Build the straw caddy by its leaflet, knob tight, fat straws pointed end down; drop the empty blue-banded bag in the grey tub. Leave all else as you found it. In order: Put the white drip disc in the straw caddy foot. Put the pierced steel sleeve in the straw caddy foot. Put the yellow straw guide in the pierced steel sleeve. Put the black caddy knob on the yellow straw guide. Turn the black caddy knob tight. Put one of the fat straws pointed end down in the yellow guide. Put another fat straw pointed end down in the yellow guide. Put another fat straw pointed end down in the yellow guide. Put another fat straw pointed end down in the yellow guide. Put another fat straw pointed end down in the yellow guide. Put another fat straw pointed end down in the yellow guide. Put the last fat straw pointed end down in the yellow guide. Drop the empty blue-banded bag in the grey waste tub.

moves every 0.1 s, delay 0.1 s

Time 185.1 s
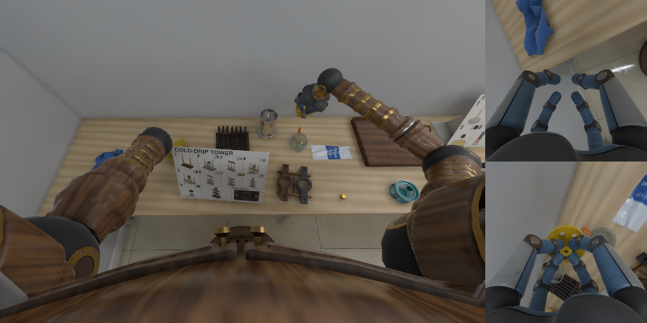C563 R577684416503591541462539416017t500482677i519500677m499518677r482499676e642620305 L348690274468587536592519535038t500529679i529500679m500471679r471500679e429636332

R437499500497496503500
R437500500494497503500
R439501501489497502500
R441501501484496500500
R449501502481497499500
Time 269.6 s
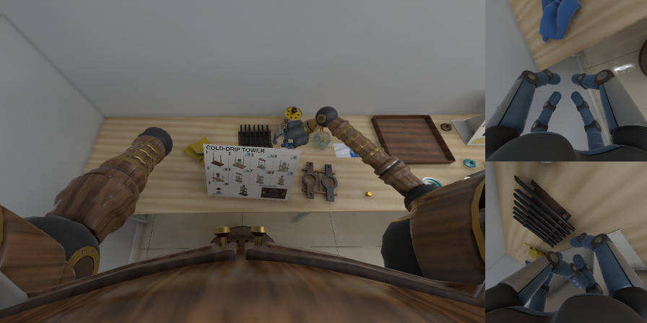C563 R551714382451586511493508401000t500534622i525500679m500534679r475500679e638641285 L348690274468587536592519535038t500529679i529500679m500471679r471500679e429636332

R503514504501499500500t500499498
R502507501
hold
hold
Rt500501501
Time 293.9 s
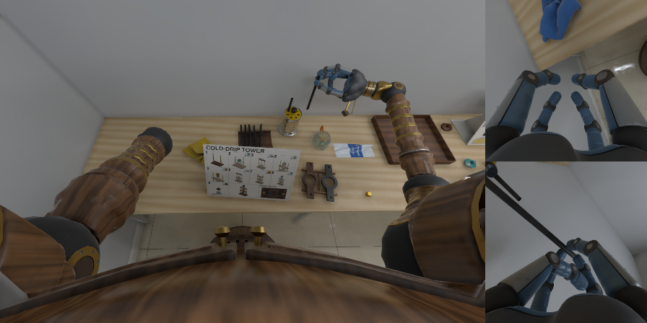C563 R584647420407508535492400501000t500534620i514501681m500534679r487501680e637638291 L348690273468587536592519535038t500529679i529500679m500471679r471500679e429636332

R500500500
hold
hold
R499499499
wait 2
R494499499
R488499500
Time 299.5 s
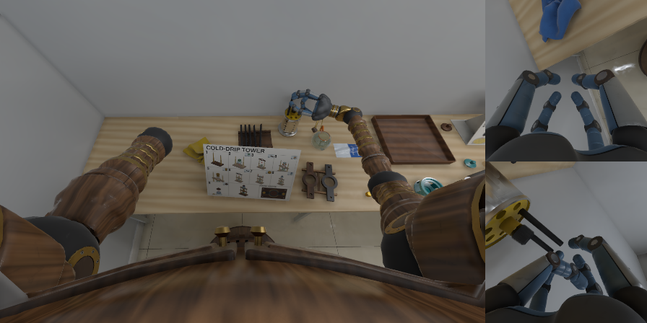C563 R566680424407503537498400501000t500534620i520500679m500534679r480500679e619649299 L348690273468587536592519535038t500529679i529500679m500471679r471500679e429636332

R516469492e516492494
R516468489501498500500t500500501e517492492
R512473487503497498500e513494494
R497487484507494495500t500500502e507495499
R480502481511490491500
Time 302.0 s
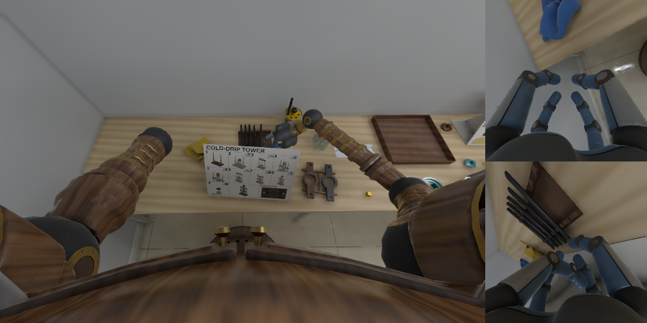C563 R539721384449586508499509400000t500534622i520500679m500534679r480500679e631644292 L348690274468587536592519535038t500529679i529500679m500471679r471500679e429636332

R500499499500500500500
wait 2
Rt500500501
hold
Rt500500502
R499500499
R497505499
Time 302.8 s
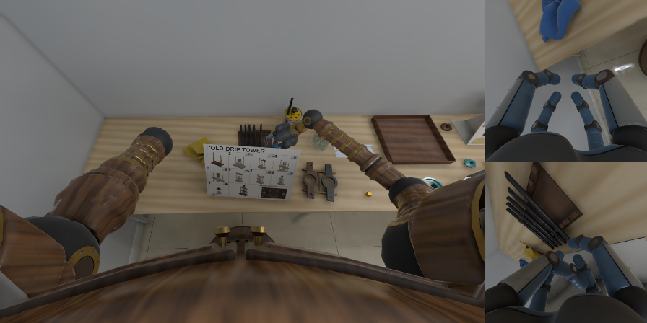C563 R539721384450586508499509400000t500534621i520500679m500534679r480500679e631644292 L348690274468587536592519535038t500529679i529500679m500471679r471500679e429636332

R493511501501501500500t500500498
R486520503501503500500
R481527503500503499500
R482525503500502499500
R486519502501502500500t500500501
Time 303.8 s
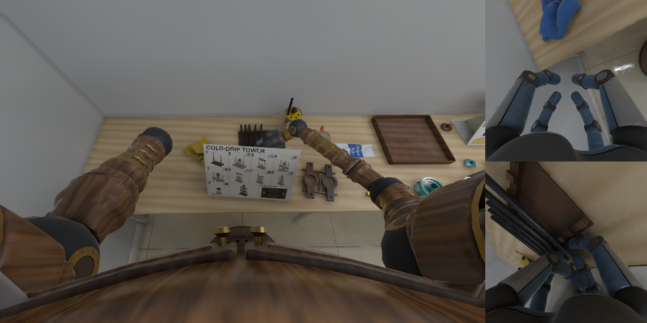C563 R528737386450586511495510401000t500534622i520500679m500534679r480500679e620651294 L348690274468587536592519535038t500529679i529500679m500471679r471500679e429636332

hold
hold
Ri496500500r504500500
Rt500500501
Rr504500500
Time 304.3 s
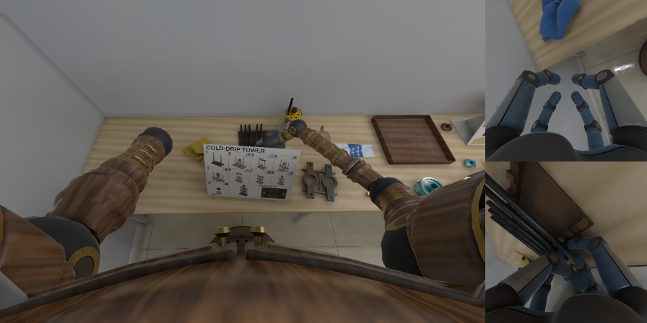C563 R528737387450586511495510401000t500534619i518500679m500534679r481500679e620651294 L348690274468587536592519535038t500529679i529500679m500471679r471500679e429636332

Rt500500502i496500500r504500500
Ri496500500r504500500
Ri496500500r504500500
Rt500500498i496500499r505500499
Ri496500499r506500498
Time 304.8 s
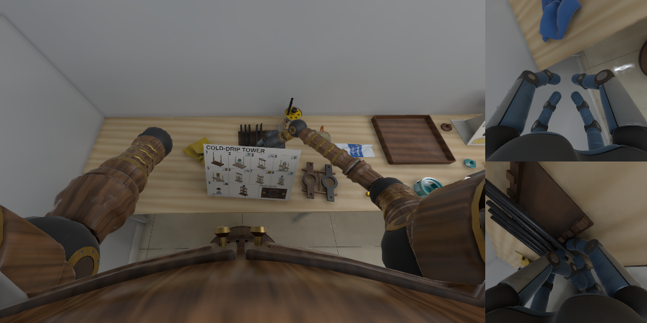C563 R528737387450586511495510401000t500534622i514500680m500534679r485500680e620651294 L348690274468587536592519535038t500529679i529500679m500471679r471500679e429636332

Ri495501498r507500497
Ri494501498r509501495
Rt500500501i492501497
Ri491500495r509500495
R501498499
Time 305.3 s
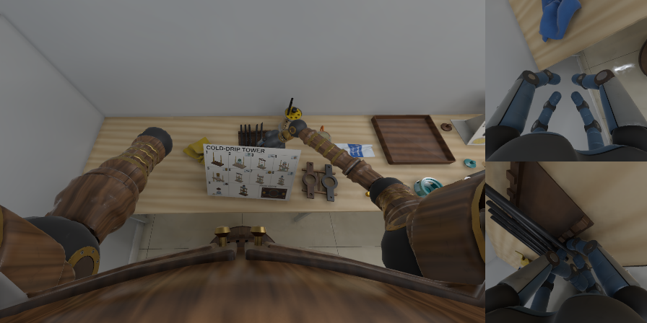C563 R528737387450586511495510401000t500534620i515500681m500535679r488501680e620651294 L348690274468587536592519535038t500529679i529500679m500471679r471500679e429636332

R500493499
R500486499
R502475499497502502500
R504464498494505505500
R507452497489509510500
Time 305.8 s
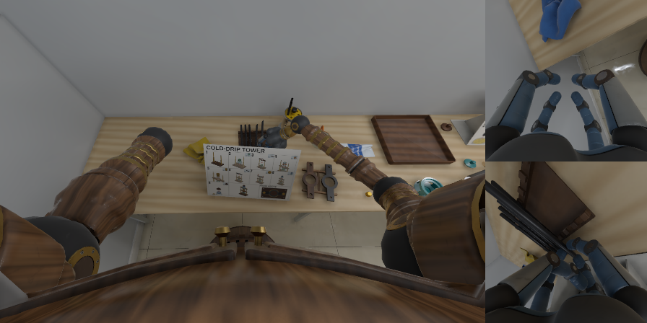C563 R529728386449585510492507401000t500534620i514500680m500535679r488500680e622650294 L348690274468587536592519535038t500529679i529500679m500471679r471500679e430636332

R512444497485513514500
R514441496482515516500e513494493
R513440496481515517500e512494493
R513439496482515518500e509497491
R513440496482515518500e507499489
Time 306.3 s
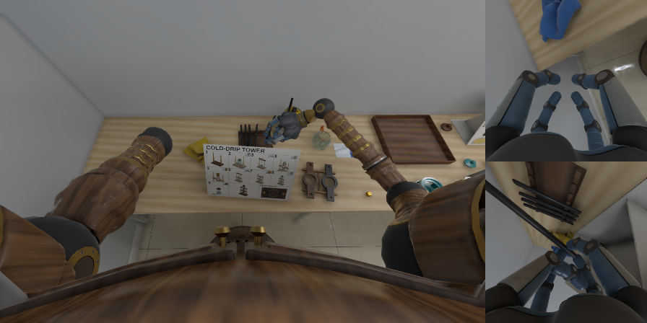C563 R535697385429571503468473409000t500534620i514500680m500535679r488500680e629647289 L348690274468587536592519535038t500529679i529500679m500471679r471500679e429636332

R515441497481515518500e505500490
R518443500481515518500e504501490
R524449507481516518500e504500492
R530455513480516518500e504499494
R538462520480516518500e503498498
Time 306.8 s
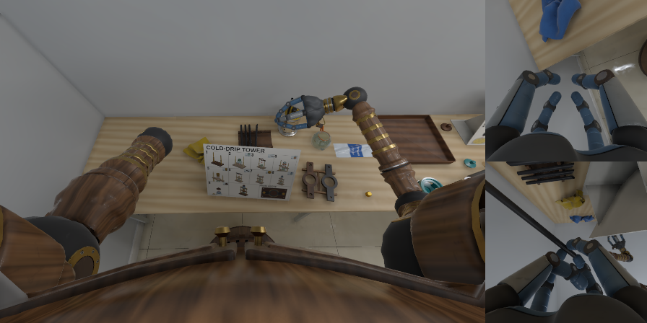C563 R545666387412546508459433438000t500534620i514500680m500535679r488500680e634647282 L348690274468587536592519535038t500529679i529500679m500471679r471500679e429636332

R543468526481517518500e503497501
R545474531481517517500e504495504
R545479533482516516500e503494509
R543484536483516516500e502493513
R540488538484515515500e501491515
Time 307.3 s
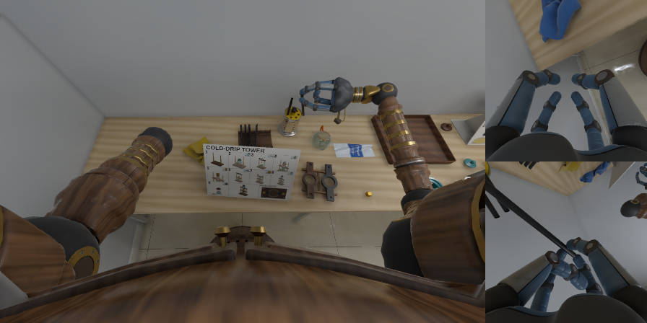C563 R569650404406523524472406480000t500534621i514500680m500535679r488500680e636644282 L348690274468587536592519535038t500529679i529500679m500471679r471500679e429636332

R534491536487513512500e500491517
R526494530490510510500e499493516
R517497520493507507500e498496512
R510498512496505504500e498497507
R503499505
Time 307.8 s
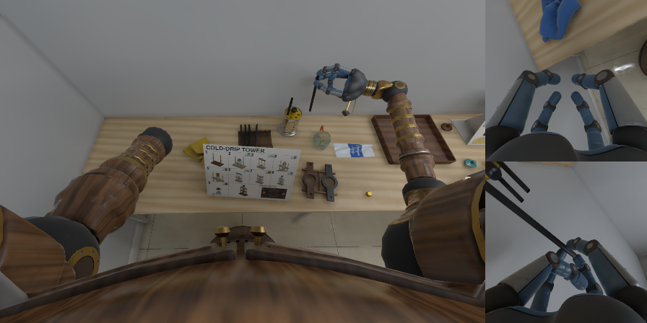C563 R584646420408511537489401504000t500534620i514500680m500535679r488500680e637639290 L348690273468587536592519535038t500529679i529500679m500471679r471500679e429636332

hold
hold
hold
hold
R496499504501501501500
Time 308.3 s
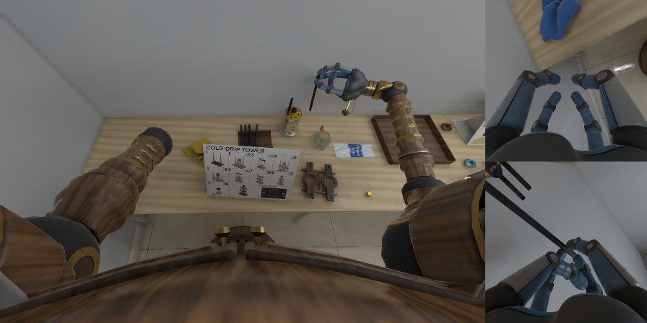C563 R585647421408511538490401504000t500534621i514500680m500535679r488500680e636639290 L348690274468587536592519535038t500529679i529500679m500471679r471500679e429636332

R490500510501501503500
R481501518502500505500
R475502525503500507500
R476507525503501507500
R482512519502501506500e481500523
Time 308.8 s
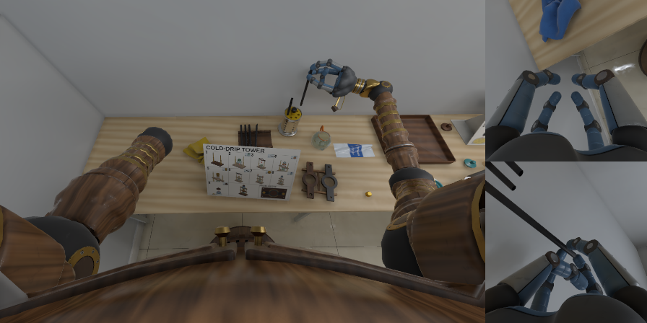C563 R576647431408502539499400501000t500534620i514500680m500535679r488500680e630640298 L348690274468587536592519535038t500529679i529500679m500471679r471500679e429636332

R490518509e487500516
R497522501e490502509
R500520498e492503506
R500514498e494501506
R499507499e497499505
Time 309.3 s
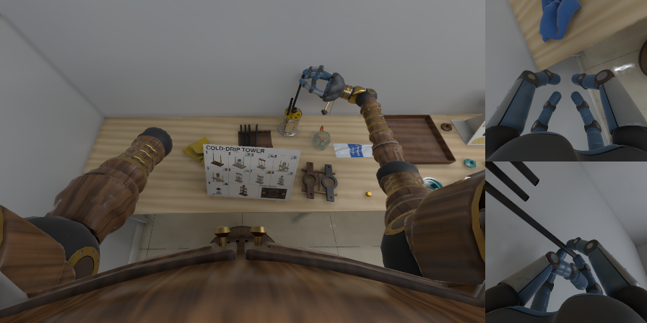C563 R573658435408497539503400500000t500534621i514500680m500535679r488500680e623642305 L348690273468587536592519535038t500529679i529500679m500471679r471500679e429636332

hold
hold
hold
hold
R499502498
R498505498
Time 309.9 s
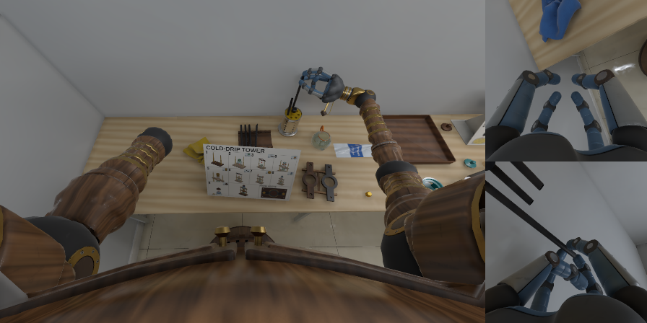C563 R573659435408498539503400500000t500534620i514500680m500535679r488500680e623642305 L348690273468587536592519535038t500529679i529500679m500471679r471500679e429636332

R498507498
R499508497
R499509496
R500511496
R501517497
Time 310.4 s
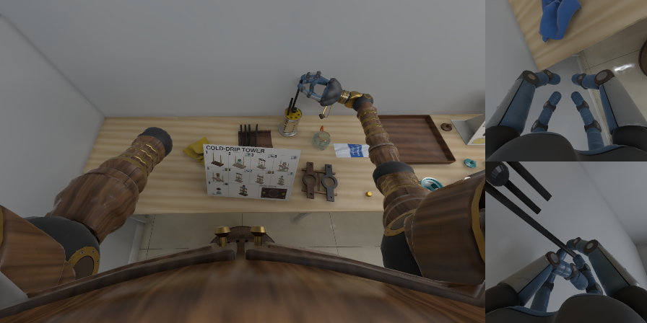C563 R573664434408498539503400500000t500534620i514500680m500535679r488500680e621643305 L348690273468587536592519535038t500529679i529500679m500471679r471500679e429636332

R500523498
R499529499500499501500
R499530499
R500523499
R499515498
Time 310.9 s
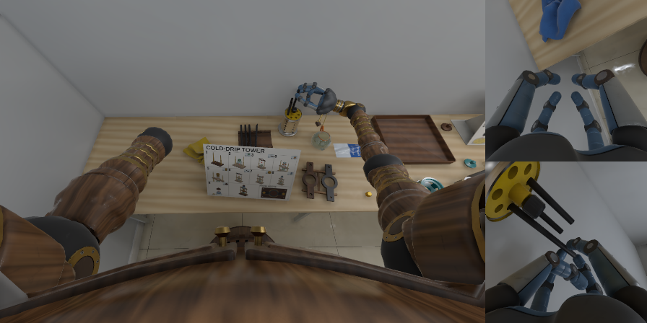C563 R573679433408496538504400500000t500534621i514500680m500535679r488500680e615643311 L348690273468587536592519535038t500529679i529500679m500471679r471500679e429636332

R499506498
hold
hold
hold
hold
hold
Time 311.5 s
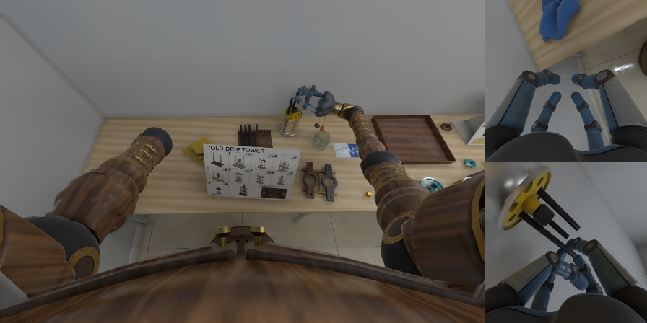C563 R573682434408497539504400500000t500534620i514500680m500535679r488500680e613642314 L348690273468587536592519535038t500529679i529500679m500471679r471500679e429636332

hold
Rt500500502i504500501r496500501
R500499498
Rt500500499
Ri503500500r496500500
Ri504500500r496500500
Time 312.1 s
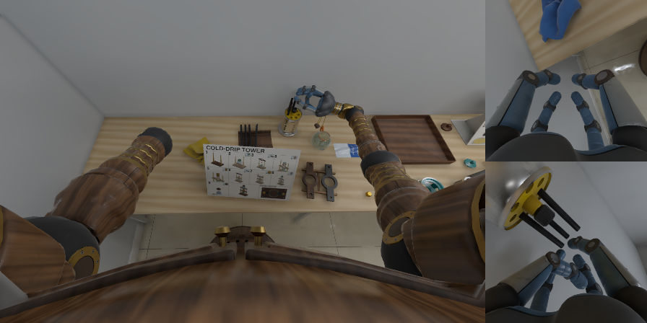C563 R573682434408497539504400500000t500534621i518500681m500535679r484500680e613642314 L348690273468587536592519535038t500529679i529500679m500471679r471500679e429636332

Rr496500500
Ri502500500r497500500
Rt500500501i501500499
Rt500500502i500500499r500500499
hold
Ri499500499
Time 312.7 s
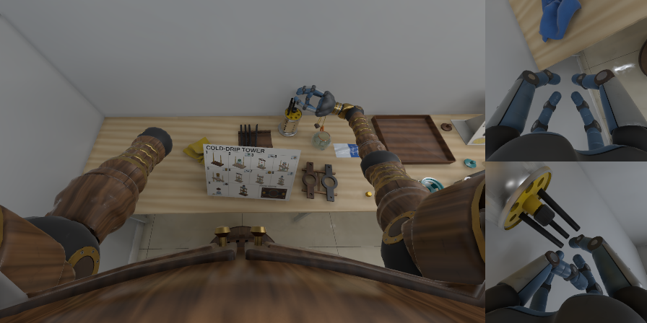C563 R573682434408497539504400500000t500534621i521500680m500535679r480500680e613642314 L348690273468587536592519535038t500529679i529500679m500471679r471500679e429636332

Rt500500498
R499498498i499500499
R501493498e504497499
R504487496e510499494
R511476493501501500500e515501486
R516467491501500499500t500500501
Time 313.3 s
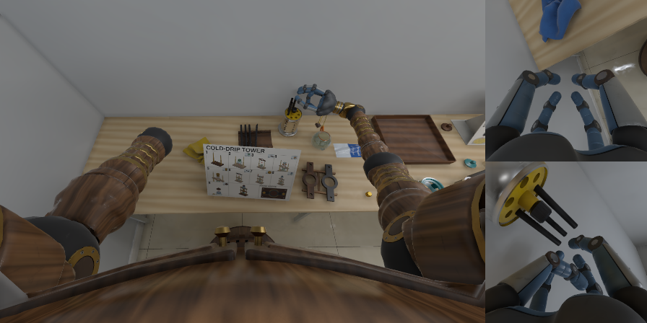C563 R574679433408497539503400500000t500534620i520500679m500535679r481500679e616642312 L348690273468587536592519535038t500529679i529500679m500471679r471500679e429636332

R516467488502499498500t500500502
R510473485503497497500
R495488483506493493500
R480502481510489489500t500500498
R466513477514486485500e501497503
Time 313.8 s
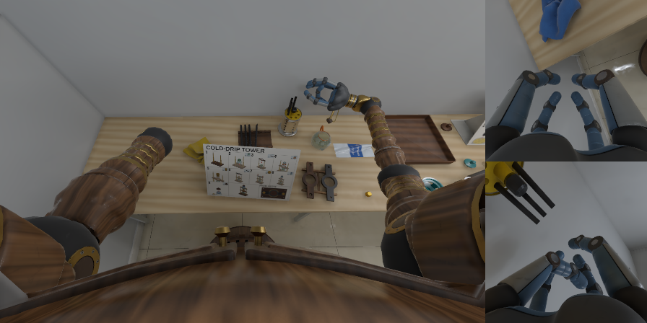C563 R579666427406501534496400494000t500534622i520500679m500535679r480500679e624643303 L348690274468587536592519535038t500529679i529500679m500471679r471500679e429636332

R458518473516484482500e502498501
R456519471517483480500e501499500
R456519470518483480500e500500500
R455520470517482480500t500500501e500499501
R455520471517482479500t500500502e500498502
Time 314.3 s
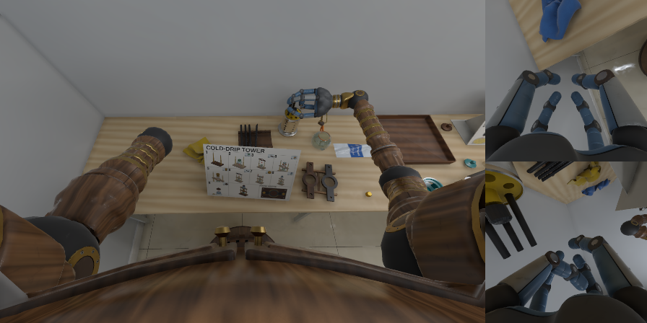C563 R557677411404527510471413460000t500534620i520500679m500535679r480500679e625643300 L348690273468587536592519535038t500529679i529500679m500471679r471500679e429636332

R455519471517483479500e501498502
R455519470517483480500e501497504
R456520470517483480500t500500498e500496507
R459521472517483480500e498494510
R467525475517482482500e497493513
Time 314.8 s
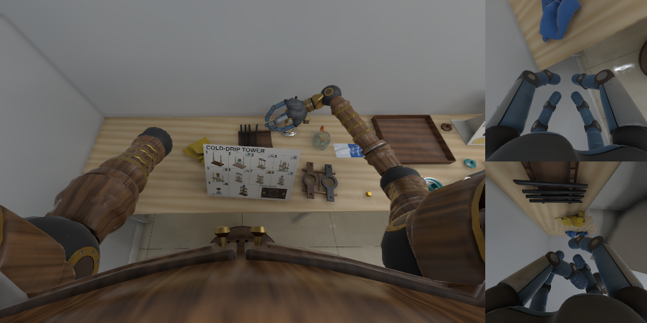C563 R533690395421562496463447424000t500534621i520500679m500535679r480500679e626643300 L348690273468587536592519535038t500529679i529500679m500471679r471500679e429636332

R477529479517481483500
R491534485518480484500t500500501
R504538490517479486500
R513536495514481490500t500500502
R517531499512484492500
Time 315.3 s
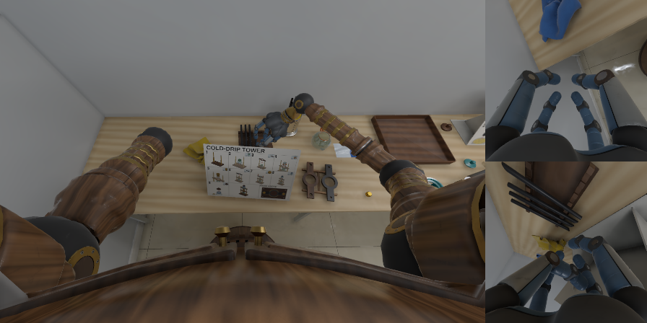C563 R525709385447584496486486402000t500534620i520500679m500535679r480500679e625640305 L348690274468587536592519535038t500529679i529500679m500471679r471500679e430636332

R515523500508489495500e502496503
R510514500505494497500t500500498
hold
R501500499
hold
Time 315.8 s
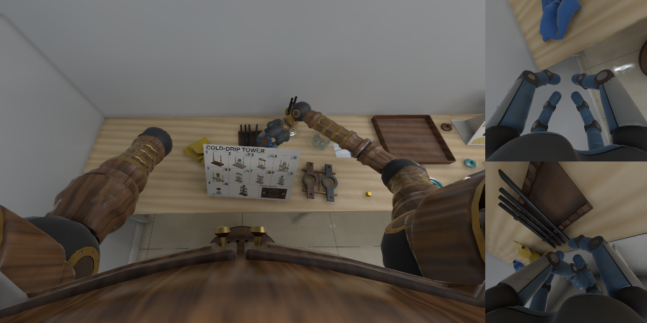C563 R531721386455589499504500400000t500534620i520500679m500535679r480500679e626639305 L348690273468587536592519535038t500529679i529500679m500471679r471500679e429636332

Rt500500501
hold
Rt500500502
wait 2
R496505498500501500500t500500498
R492511497501502500500
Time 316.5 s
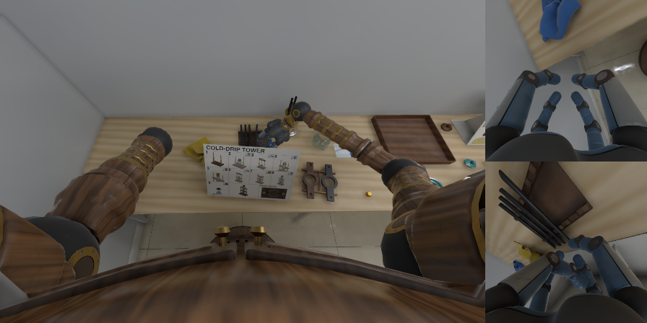C563 R531720386455589499503500400000t500534622i520500679m500535679r480500679e626639305 L348690273468587536592519535038t500529679i529500679m500471679r471500679e429636332

R486520496502505500500
R483527496502507500500
R484526497502506500500t500500501
R488521498
R492515499t500500502
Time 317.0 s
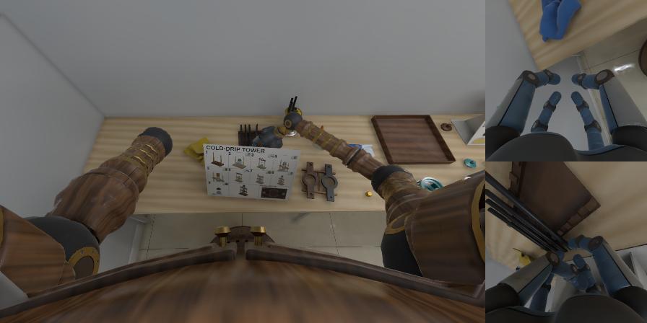C563 R524732385455589504495502400000t500534620i520500679m500535679r480500679e620646302 L348690274468587536592519535038t500529679i529500679m500471679r471500679e429636332

R495509500501501500500
R498504499
Rt500499498
R500499499t500499499
Rt500499498
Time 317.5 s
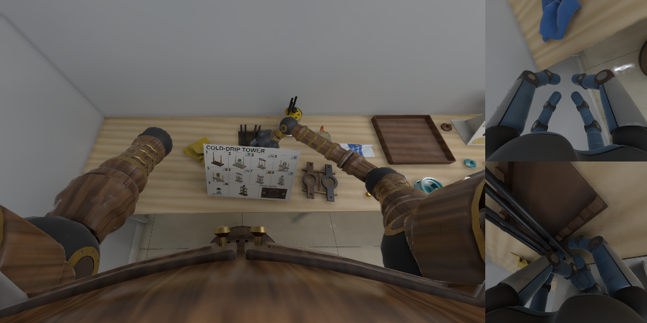C563 R521737385455589506494503400000t500534621i519500679m500535679r480500679e617648302 L348690274468587536592519535038t500529679i529500679m500471679r471500679e430636332

Rt500500499
Rt500501500
Rt500501501
Rt500501502
Ri496500500r504500500
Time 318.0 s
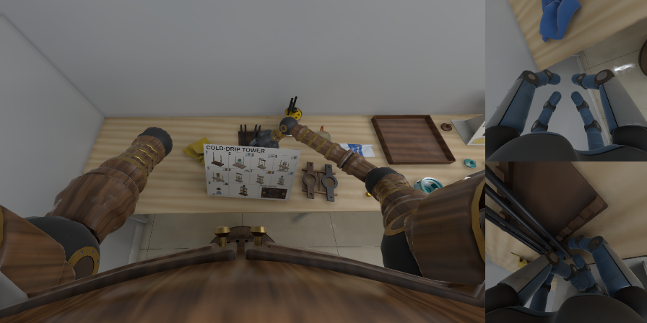C563 R521737385455589506494503400000t500534620i519500679m500535679r481500679e617648302 L348690274468587536592519535038t500529679i529500679m500471679r471500679e430636332

Rt500500501
Rt500499499
Ri496500500r504500500
Ri496500500r504500500
Rt500500499i496500500r504500500
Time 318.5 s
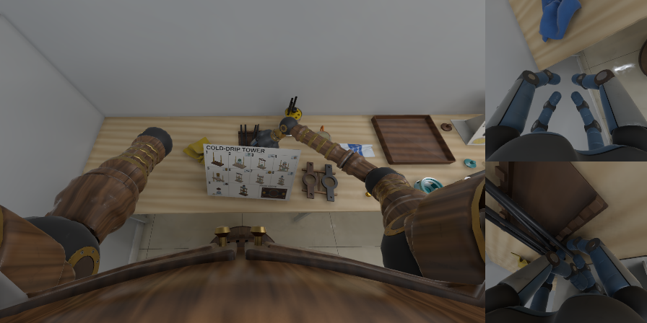C563 R521737385455589506494503400000t500534620i515500679m500535679r485500680e617648302 L348690274468587536592519535038t500529679i529500679m500471679r471500679e429636332

Rr505499499
Rt500500501i496500499r506499498
Ri495500499r508499497
Rt500500502i494500498r509499495
Ri491500496r509499495
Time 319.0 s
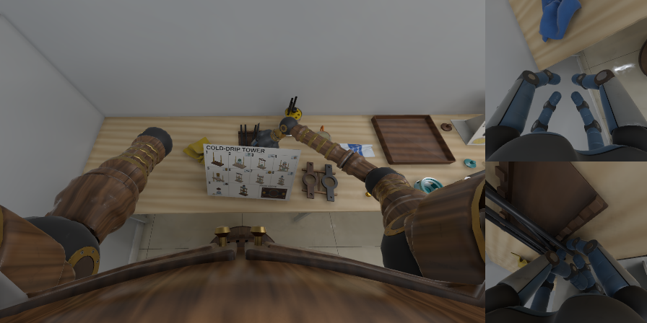C563 R521737385455589506494503400000t500534621i515500681m500535679r487500681e617648302 L348690274468587536592519535038t500529679i529500679m500471679r471500679e429636332

Rt500500498i491500495
hold
R500498499
R500493499
R501486499
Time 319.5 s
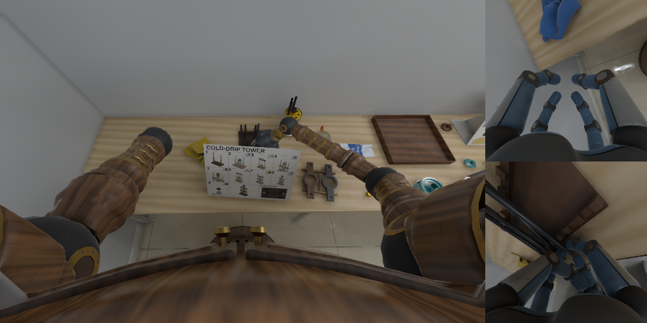C563 R521736385455589506494503400000t500534619i514500681m500535679r487500680e617648302 L348690274468587536592519535038t500529679i529500679m500471679r471500679e430636332

R503474499497502502500
R506463498493504506500
R512452498488508512500
R517444497484512516500e516493491
R519440496481513518500e515495489
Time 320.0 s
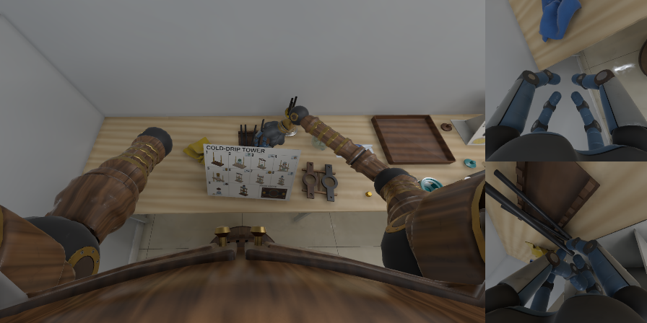C563 R525717384444583500484489402000t500534619i514499681m500535679r487500680e623646300 L348690273468587536592519535038t500529679i529500679m500471679r471500679e430636332

R519440496480513519500e512498488
R518440496480513520500e509500487
R519440497481513520500e507502486
R522443499480513520500e505503487
R525446503479514520500e504504488
